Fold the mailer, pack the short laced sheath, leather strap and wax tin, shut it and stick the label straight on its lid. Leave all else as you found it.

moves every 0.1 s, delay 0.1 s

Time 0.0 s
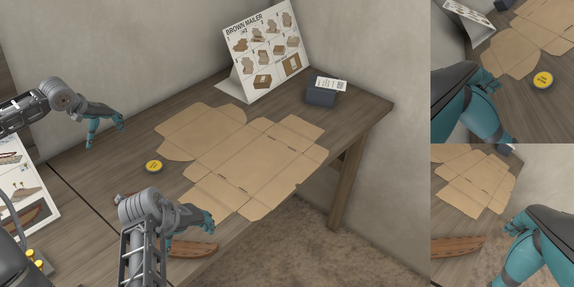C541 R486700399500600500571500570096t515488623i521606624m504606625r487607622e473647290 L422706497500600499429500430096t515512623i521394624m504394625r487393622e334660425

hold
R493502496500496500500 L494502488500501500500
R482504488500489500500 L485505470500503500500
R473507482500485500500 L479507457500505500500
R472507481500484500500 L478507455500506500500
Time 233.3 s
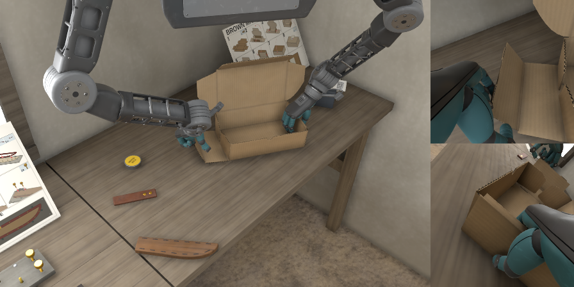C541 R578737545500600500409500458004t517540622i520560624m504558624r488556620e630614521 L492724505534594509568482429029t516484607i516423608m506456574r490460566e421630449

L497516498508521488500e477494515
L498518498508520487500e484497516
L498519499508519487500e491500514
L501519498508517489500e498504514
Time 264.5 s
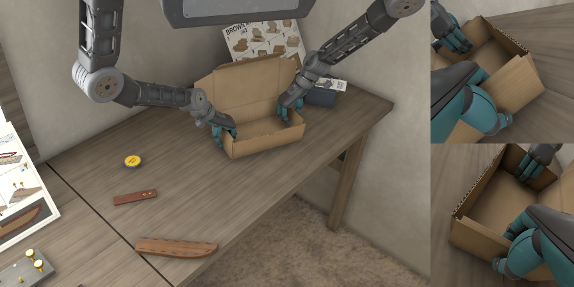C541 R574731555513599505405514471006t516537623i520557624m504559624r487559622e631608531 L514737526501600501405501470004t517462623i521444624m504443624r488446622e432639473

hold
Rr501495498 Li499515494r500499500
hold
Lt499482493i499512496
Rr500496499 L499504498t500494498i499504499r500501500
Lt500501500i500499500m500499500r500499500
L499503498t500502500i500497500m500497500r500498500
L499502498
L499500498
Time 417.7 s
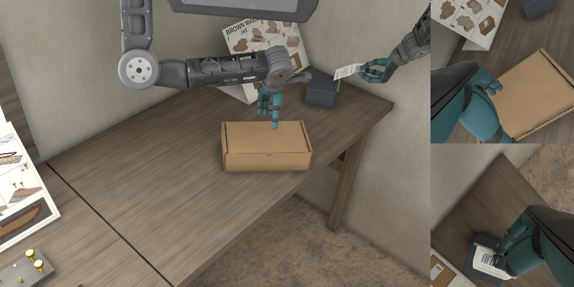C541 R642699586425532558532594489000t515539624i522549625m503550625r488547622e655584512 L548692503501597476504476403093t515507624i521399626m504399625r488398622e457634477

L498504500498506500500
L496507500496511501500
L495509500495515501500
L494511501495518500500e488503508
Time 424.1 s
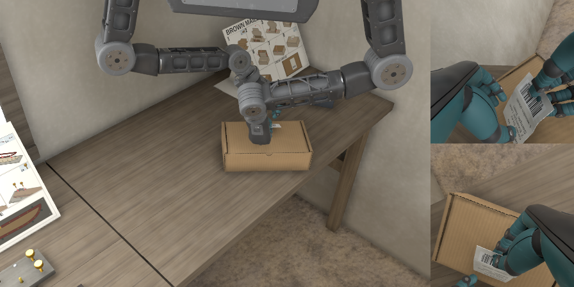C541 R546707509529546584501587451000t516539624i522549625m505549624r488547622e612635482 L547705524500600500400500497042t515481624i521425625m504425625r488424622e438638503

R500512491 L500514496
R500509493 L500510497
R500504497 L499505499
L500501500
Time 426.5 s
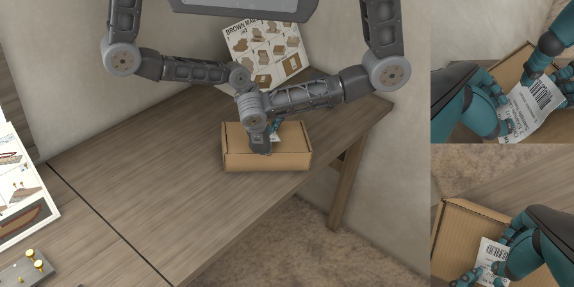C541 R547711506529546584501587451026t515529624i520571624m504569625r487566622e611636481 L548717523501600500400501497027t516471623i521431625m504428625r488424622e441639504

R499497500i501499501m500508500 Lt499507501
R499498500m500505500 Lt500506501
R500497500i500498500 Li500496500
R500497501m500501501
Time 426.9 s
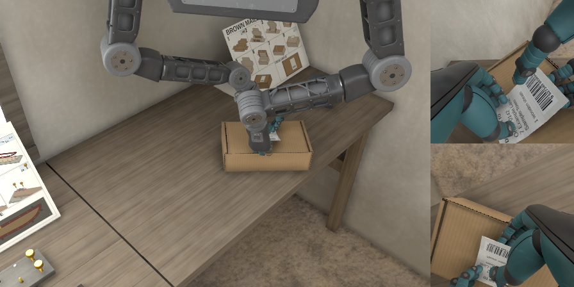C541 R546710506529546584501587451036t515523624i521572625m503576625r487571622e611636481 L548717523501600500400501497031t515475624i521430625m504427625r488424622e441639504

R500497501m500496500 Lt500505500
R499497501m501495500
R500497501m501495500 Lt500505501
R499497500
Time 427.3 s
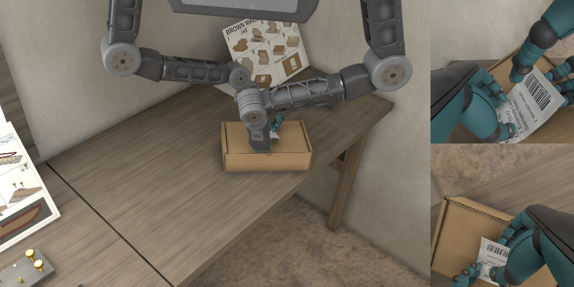C541 R546709507529546584501587451034t515523624i521571625m504573625r487571622e612635481 L548717523501600500400501497035t515477623i521427625m504427625r488424622e441639504

R499498493m500499500
R497498484
R497499479
R496498479
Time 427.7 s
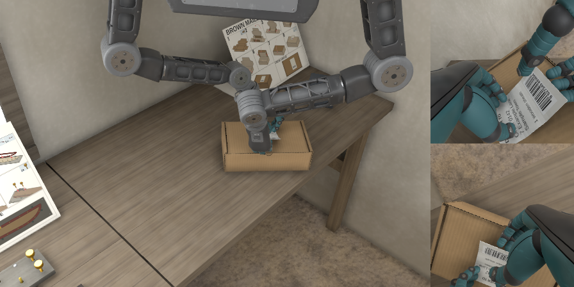C541 R546708502529546584501587451034t515523624i521571625m504571625r487571622e612635479 L548717523500600500400500497035t515477624i521427625m504427625r488424622e441639504

R496495475
R497492470
R497486462
R496483460
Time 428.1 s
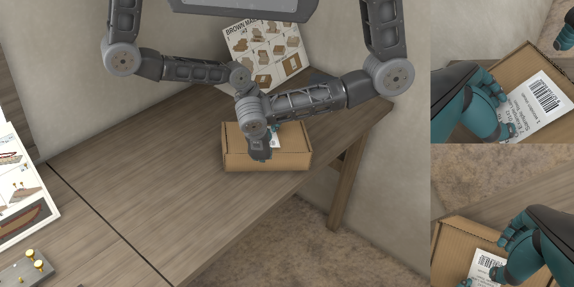C541 R544705491529546584501587451034t515523624i521571625m504571625r487571622e610635474 L548717523500600500400500497035t515477624i521426625m504427625r488424622e441639504

R497488473
hold
hold
R500500500
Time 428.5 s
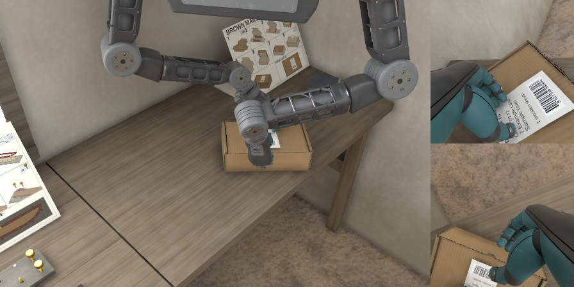C541 R543701481529546584501587451034t515523624i521571625m504571625r487571622e610635469 L548717523500600500400500497035t515477624i521426625m504427625r488424622e441639504

L498503498
L498497494
L498491487
L500493482t500502500i500499500m500499500
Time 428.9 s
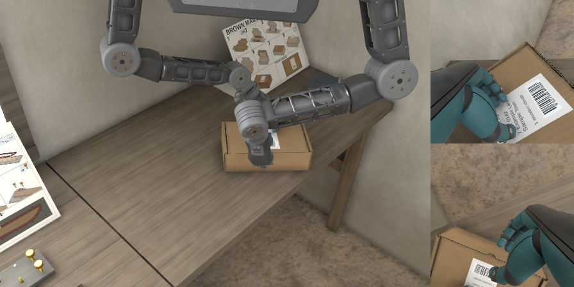C541 R543701481529546584501587451034t515523624i521571625m504571625r487571622e610635469 L547716521500600500400500497039t515480625i521426625m504426625r488424622e441638503

R500500500 L501500479t500502500
L501507485
L500512493
L500509498
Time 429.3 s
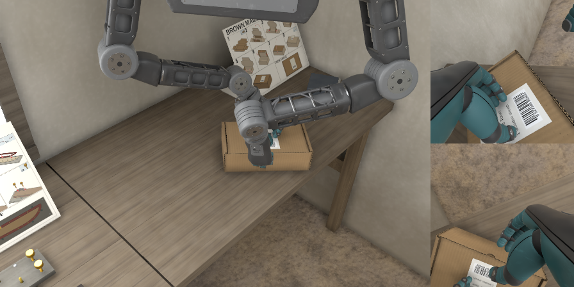C541 R543701481529546584501587451034t515523624i521571625m504571625r487571622e610635469 L547717514500600500400500497041t515481625i521425625m504425625r488424622e440638498

L499503498
L498497493
L499491487t500498500m500498501
L501492482t500499500m500499500
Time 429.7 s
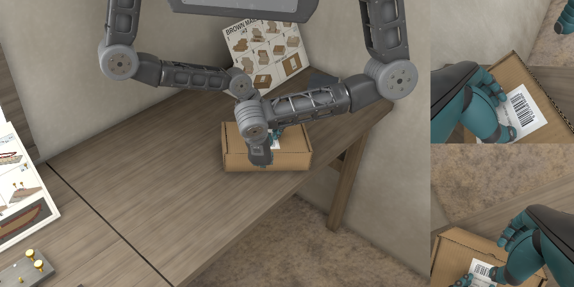C541 R543701481529546584501587451034t515523624i521571625m504571625r487571622e610635469 L547717512500600500400500497042t515482625i521425625m504425625r488424622e441638497

L501499480
L501507485
L500512492
L500508498
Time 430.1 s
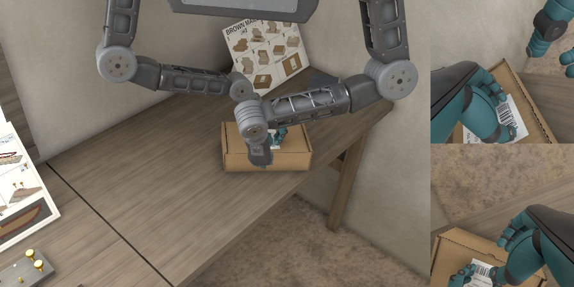C541 R543701481529546584501587451034t515523624i521571625m504571625r487571622e610635469 L548717505500600500400500497041t515481624i521425625m504425625r488424622e440637491

hold
L499504500
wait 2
Rt500488500i500513500m500512500r500512500 L499492500t501512500i500487501m500486501r500488500
R503499499t500476500i500525500m500524500r500524500 L499479501t501524499i500476500m500474500r500482500
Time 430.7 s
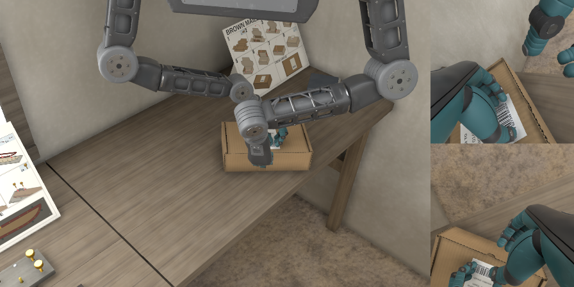C541 R543701481529546584501587451034t515523624i521571625m504571625r487571622e610634469 L548718505500600500400500497042t515483624i521425625m504425625r488424622e441637491

R513494494t500478500i500522500m500522500r500522500 L500469504t500520500i500481500m500480500r500482500
R524489490 L500466508t500509499i500492499m500492499
R529487488 L500464509m500501500
R529487488e525487499 L499464510t500499500
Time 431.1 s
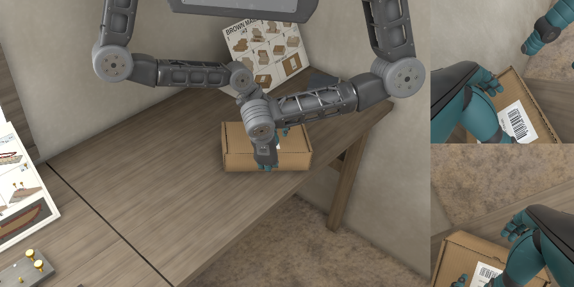C541 R549699479529547584501587451081t515499625i521595625m504595625r487595622e615632468 L548706506500600500400500497086t515504624i521404625m504402625r488405622e438636491

R528486488e525486500 L499465510
R527487489 L500467509
R517493493 L500480506
L500494502
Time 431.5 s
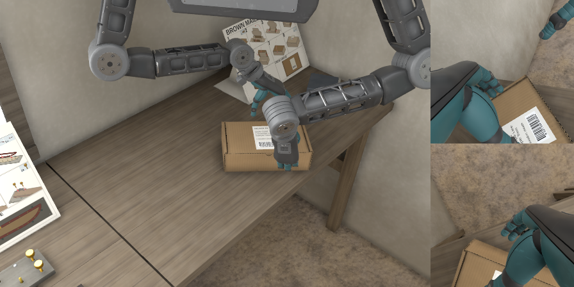C541 R561693474529547584501587451083t515498624i521595625m504596625r487596622e626626467 L547691510500600500400500497084t515503624i521404625m504404625r488404622e436635491

hold
hold
hold
hold
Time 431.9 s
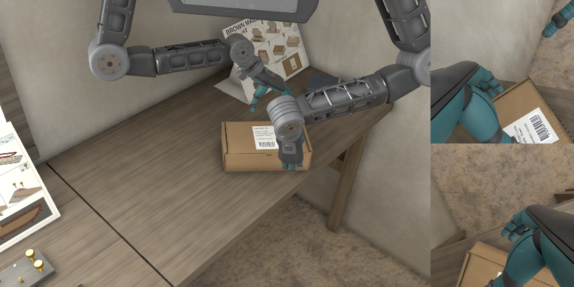C541 R562692473529546584501587451083t515498624i521595625m504596625r487596622e627625467 L547689511500600500400500497084t515503624i521404625m504404625r488404622e436635492

R500500500
hold
hold
hold
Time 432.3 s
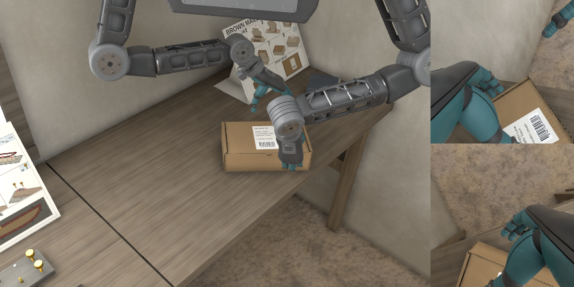C541 R562692473529546584501587451083t515498624i521595625m504596625r487596622e627625467 L547689511500600500400500497084t515503624i521404625m504404625r488404622e436635492

hold
hold
hold
hold
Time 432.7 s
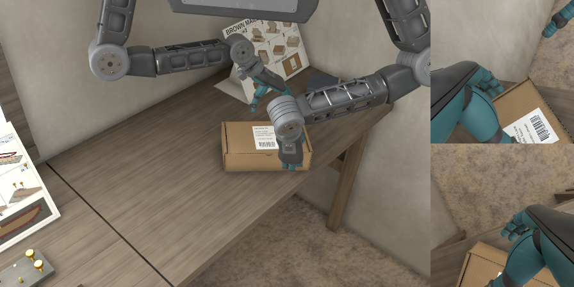C541 R562692473529546584501587451083t515498624i521595625m504596625r487596622e627625467 L547689511500600500400500497084t515503624i521404625m504404625r488404622e436635492

done
